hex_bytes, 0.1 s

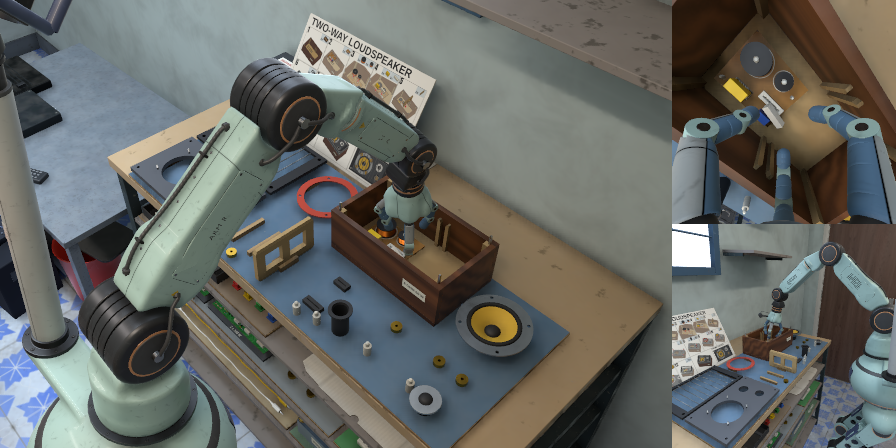R 146 1008 1018, 7 98 17, 87 3 -50, 64, tips 0 -40 147, 35 20 147, -35 20 147. Base. Camera 1115, 0 70 72, 100 0 0

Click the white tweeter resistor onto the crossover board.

7EE7FD8598008008008C5800800800800800800800800800800800800
